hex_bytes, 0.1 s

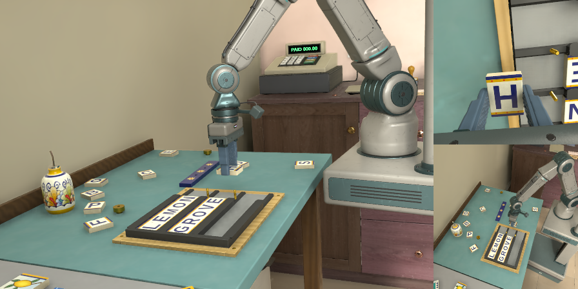R 4 330 1166, -1 100 0, -41 0 -91, 41. Base. Camera 398, -2 22 97, 100 8 0

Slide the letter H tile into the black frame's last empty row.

8F18868157F88107ECB88800800800
